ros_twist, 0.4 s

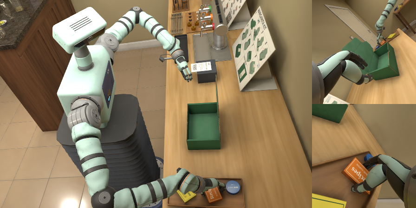R 504 -376 18, 5 0 -100, 96 28 4, 63, tips 12 2 105, 18 78 106, 3 79 106. L 439 162 172, 21 -38 -90, -40 81 -43, 28, tips 13 -20 104, 18 -60 105, 3 -60 105. Base. Camera 490 -917 1116, -15 69 -71, 98 4 -18

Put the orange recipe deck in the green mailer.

right_twist: {linear: {x: -0.001, y: 0.000, z: -0.004}, angular: {x: 0.00, y: 0.00, z: 0.00}}
right_gripper: {position: 0.043}
right_thumb: {thumb_x: 0.002, thumb_y: 0.006, thumb_z: 0.000}
right_index: {index_x: 0.000, index_y: -0.010, index_z: 0.000}
right_middle: {middle_x: 0.000, middle_y: -0.015, middle_z: 0.000}
left_twist: {linear: {x: -0.001, y: 0.001, z: 0.000}, angular: {x: 0.00, y: 0.00, z: 0.00}}
left_gripper: {position: 0.028}
left_thumb: {thumb_x: 0.000, thumb_y: 0.000, thumb_z: 0.000}
left_index: {index_x: 0.000, index_y: 0.000, index_z: 0.000}
left_middle: {middle_x: 0.000, middle_y: 0.000, middle_z: 0.000}
cmd_vel: {linear: {x: 0.000, y: 0.000}, angular: {z: 0.000}}
